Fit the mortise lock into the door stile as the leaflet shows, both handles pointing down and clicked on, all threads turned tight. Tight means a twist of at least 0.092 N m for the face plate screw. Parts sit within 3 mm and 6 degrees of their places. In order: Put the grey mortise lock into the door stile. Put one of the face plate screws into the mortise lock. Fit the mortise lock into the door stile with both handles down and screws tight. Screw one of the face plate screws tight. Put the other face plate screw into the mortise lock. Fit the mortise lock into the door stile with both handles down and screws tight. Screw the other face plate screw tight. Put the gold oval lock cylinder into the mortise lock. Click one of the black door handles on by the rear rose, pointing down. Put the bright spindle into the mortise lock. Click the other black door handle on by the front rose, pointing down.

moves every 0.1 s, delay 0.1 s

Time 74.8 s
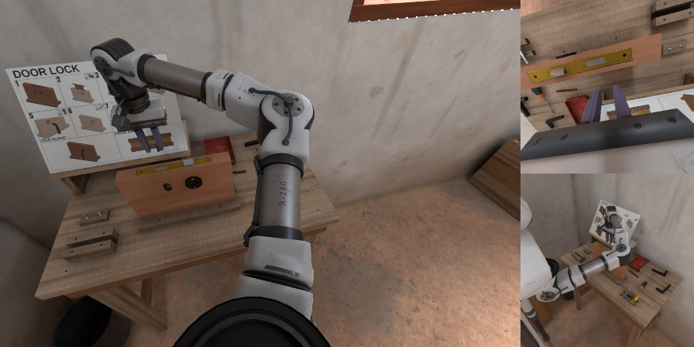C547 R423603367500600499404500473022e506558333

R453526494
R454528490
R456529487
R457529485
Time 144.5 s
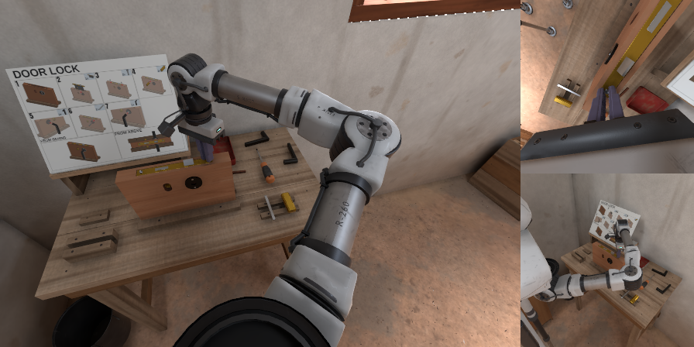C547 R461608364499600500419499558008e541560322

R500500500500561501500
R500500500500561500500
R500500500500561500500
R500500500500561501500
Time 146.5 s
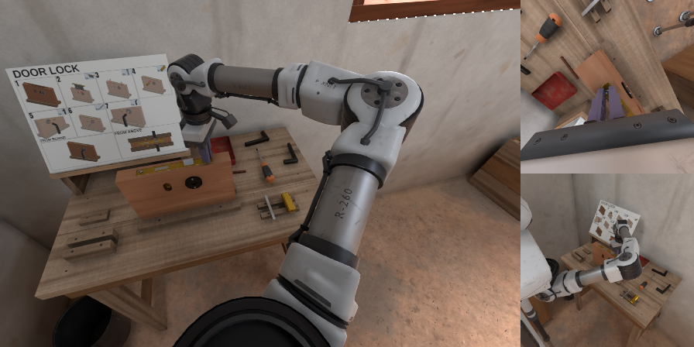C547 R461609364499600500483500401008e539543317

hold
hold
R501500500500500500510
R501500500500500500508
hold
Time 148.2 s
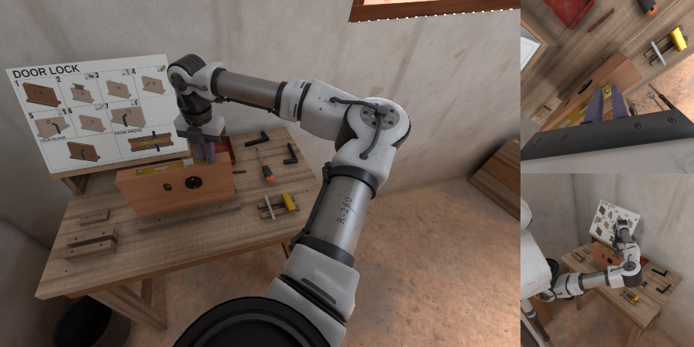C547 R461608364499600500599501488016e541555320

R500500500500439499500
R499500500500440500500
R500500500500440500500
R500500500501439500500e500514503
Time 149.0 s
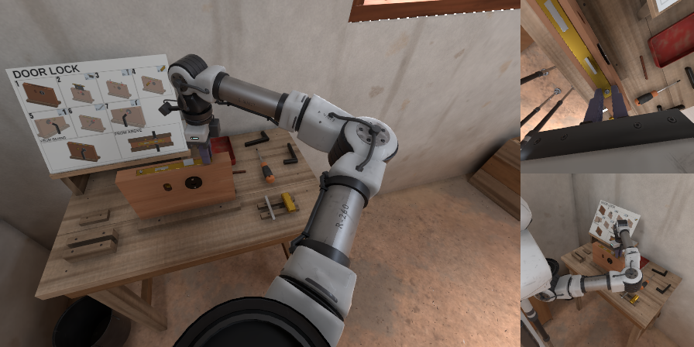C547 R461609364499600500493500600016e541565322

R500500500500439500500e500501500
R500500500500439500500e500494499
R500500500501439500500
R500500500501440500500
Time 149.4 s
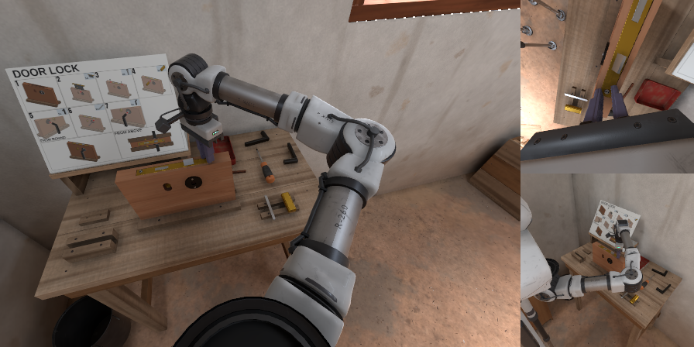C547 R461608364499600499419499558016e541565322

R500500500500440500500
R500500500500443499484e500494499
R500500500500463499500e500487498
hold
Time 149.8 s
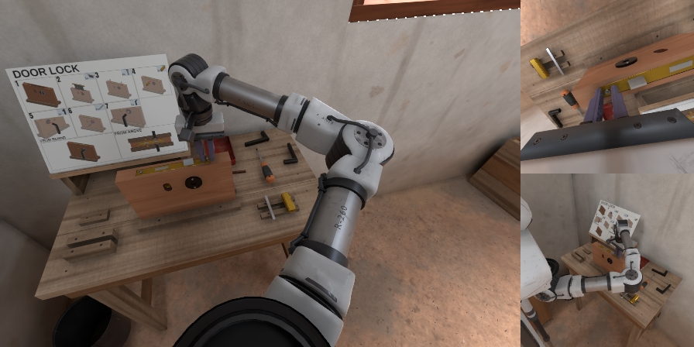C547 R461609364499600499403499477016e541565323

R500500500500498500500
hold
hold
R500500500500504500500
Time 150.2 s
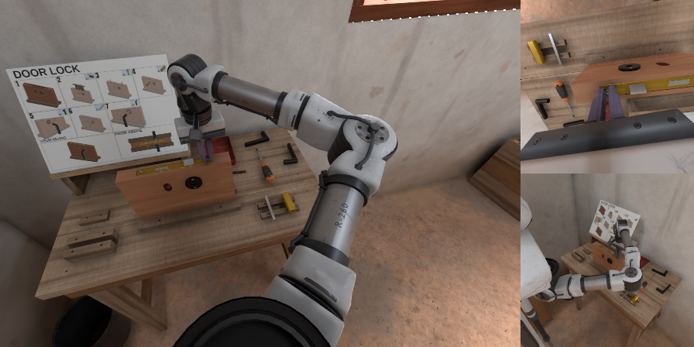C547 R461609364499600499407499465008e541563322

R500500500500525500500
R500500500500547501500
R500500501500558501500
R500500501500560500500
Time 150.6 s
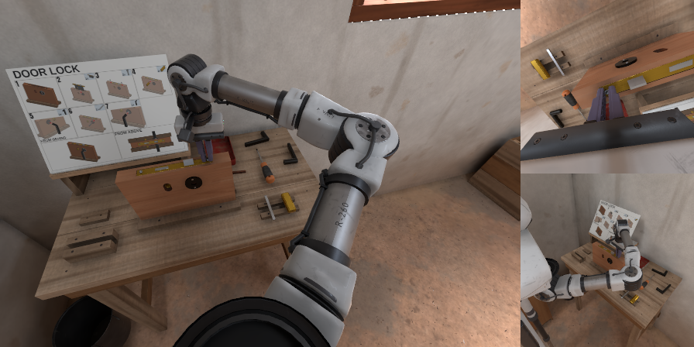C547 R461609364499600500400499498008e541562322

R500500501500561500500
R500500501500561500500
R501500501500561501500
R501500501500561501500
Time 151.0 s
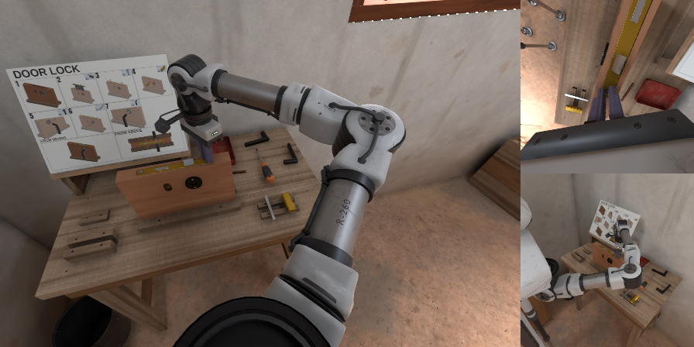C547 R461609364499600500434500575008e541557321

R501500500500561500500
R501500500500561500500
R501500500500560500500
R501500500499560500500
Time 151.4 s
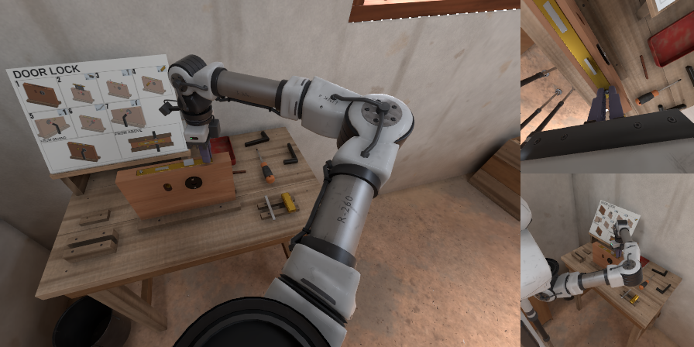C547 R461609364499600500517500599008e541552319

R501500500499561500500e497494499
R501500500499561500500
R501500500500561500500e499499500
R501500500500561500500e499503502
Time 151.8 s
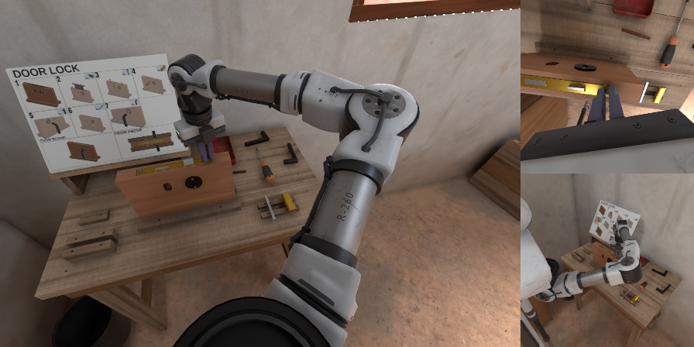C547 R461608364499600500586501550008e540548318

R501500500499561500500
R501500500499561500500e499501501
R501500500500561500500e499502501
R501500500500561500500e500500500
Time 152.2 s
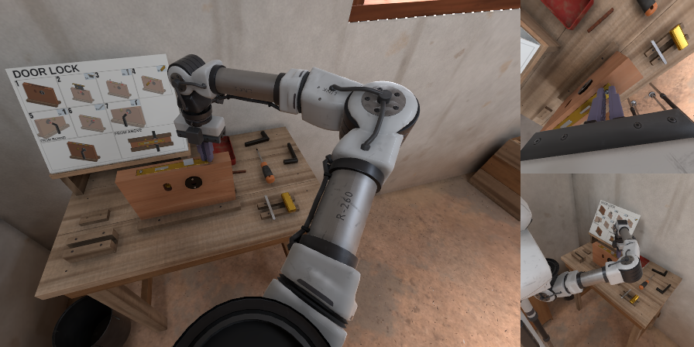C547 R461609364499600500594501465008e540548318

R500500500499561500500e500502501
R500500500499560500500
R500500500499561500500
R500500500500557500500e498487496
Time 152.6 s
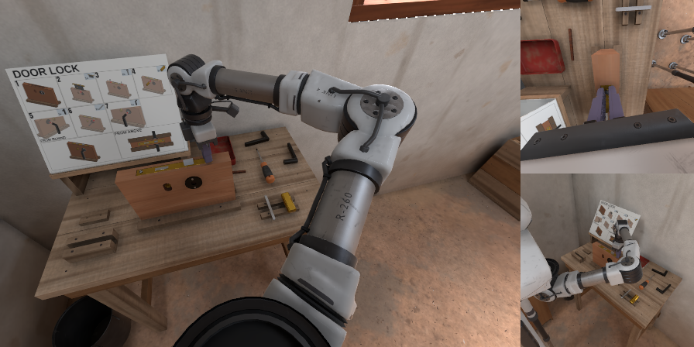C547 R461609364500600500533500406008e540548319

R500500500500537500500
hold
hold
hold
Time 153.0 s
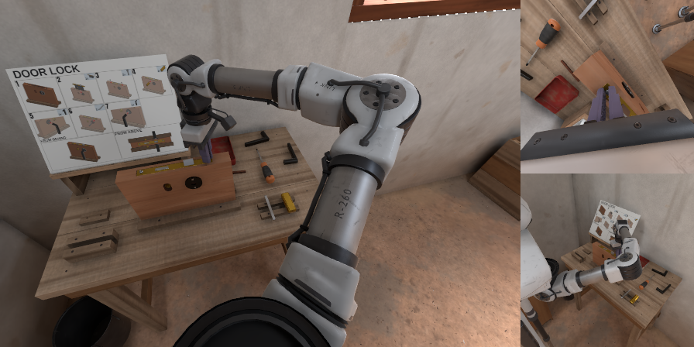C547 R461609364500600499479499402008e539545318

hold
hold
hold
R500501500
hold
hold
R500501501500500500510
R500501501500500500509
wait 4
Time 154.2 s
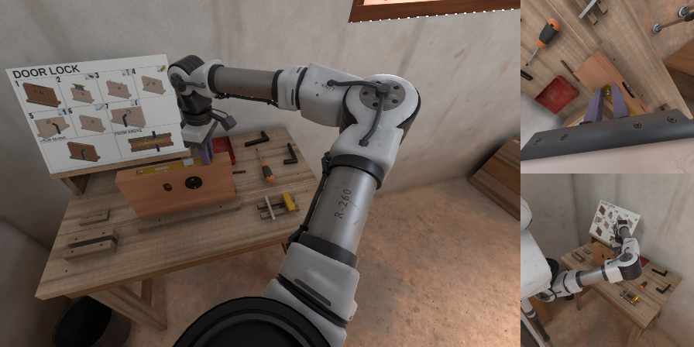C547 R461609364500600499480499402017e539545318

R500500499500487500500
R500500499500464500500
R500500500501447500500
R500500500501441500500
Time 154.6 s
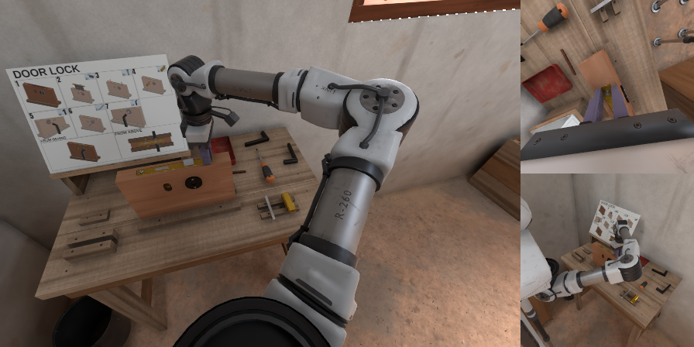C547 R461609364500600499513499401017e540546318

R500500500500440500500
R500500500500440500500
R500500501500453499484
R500500500500476500500
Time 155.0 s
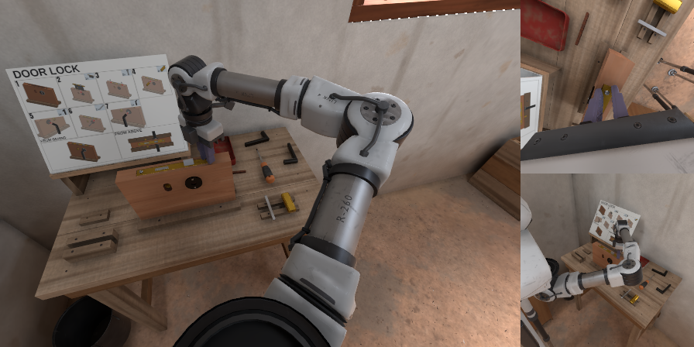C547 R462609364499600500583500444017e541552319

R500500500500493500500
hold
R500500500
hold
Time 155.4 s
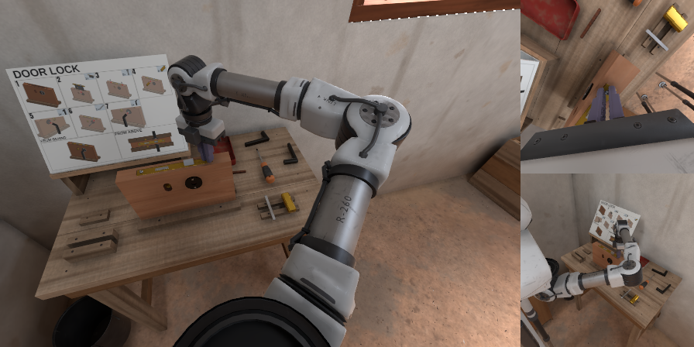C547 R461609364499600500589500455008e541553320

R500500500500513500500e500500500
R500500500500536500500
R500500500500554500500
R500500500500560500500
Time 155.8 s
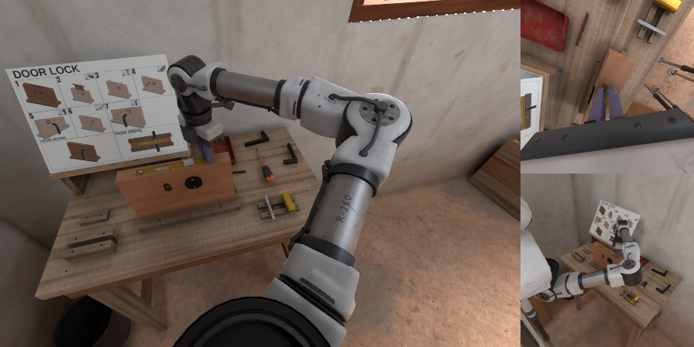C547 R461609364500600500570500428008e541552320

R500500500500560500500
R500500500500560501500
R500500500500548501500
R500500500500525500500e499497499
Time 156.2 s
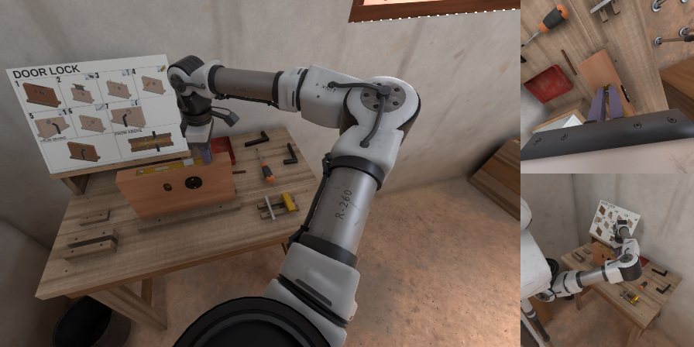C547 R461609364500600500492500400008e539546318

hold
hold
hold
R500500501500500501510
R500500501500500501509
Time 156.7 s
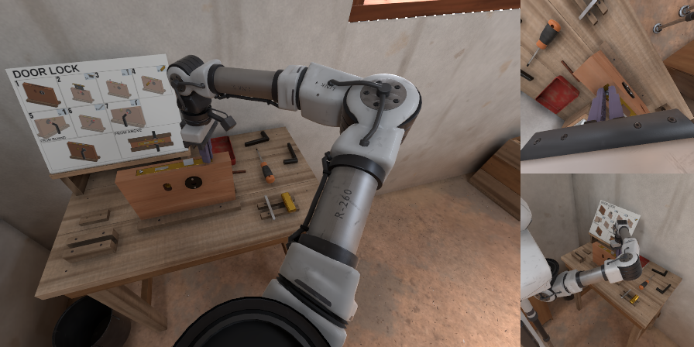C547 R462609364500600500479500402007e539545318

hold
hold
hold
hold
